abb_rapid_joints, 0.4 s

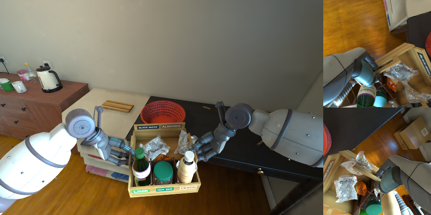R joints 79 51 -80 111 93 -71 132, 573 -65 1003, -21 85 -48, 9 -47 -88, 4, tips 20 52 151, 29 75 154, 5 78 154. L joints 25 49 -14 126 72 -94 145, 518 196 1007, 19 -86 -47, 11 -46 88, 6, tips 21 -49 152, 29 -74 153, 4 -76 153. Torso joints 546. Base. Head 8 36. Camera 146 12 1541, 80 11 -59, 14 -99 0
T_ROB_R: MoveAbsJ [79.2,51.3,-79.7,110.7,92.9,-71.4,132.3], vmax, fine, tool0;
T_ROB_R: g_MoveTo 3.7;
T_ROB_R: Set_thumb [20.2,52.5,151.1];
T_ROB_R: Set_index [29.1,75.3,154.0];
T_ROB_R: Set_middle [4.9,77.8,153.8];
T_ROB_L: MoveAbsJ [24.8,48.5,-14.2,126.2,72.2,-94.4,145.4], vmax, fine, tool0;
T_ROB_L: g_MoveTo 5.7;
T_ROB_L: Set_thumb [20.5,-49.0,151.9];
T_ROB_L: Set_index [28.6,-74.1,153.3];
T_ROB_L: Set_middle [4.5,-76.1,153.4];
Set_torso [546.4];
Set_base [0.0,0.0,0.0];
Set_head [8.1,35.9];

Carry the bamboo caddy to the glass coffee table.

T_ROB_R: MoveAbsJ [79.2,51.9,-79.4,110.8,93.6,-71.6,132.1], vmax, fine, tool0;
T_ROB_R: g_MoveTo 0.0;
T_ROB_R: Set_thumb [26.0,77.6,140.0];
T_ROB_R: Set_index [29.0,54.5,145.3];
T_ROB_R: Set_middle [5.5,64.9,148.8];
T_ROB_L: MoveAbsJ [24.4,49.0,-13.5,126.6,72.8,-94.3,145.5], vmax, fine, tool0;
T_ROB_L: g_MoveTo 0.3;
T_ROB_L: Set_thumb [24.4,-72.2,142.7];
T_ROB_L: Set_index [29.0,-52.7,144.0];
T_ROB_L: Set_middle [5.6,-63.1,147.5];
Set_torso [547.3];
Set_base [4.2,2.0,2.1];
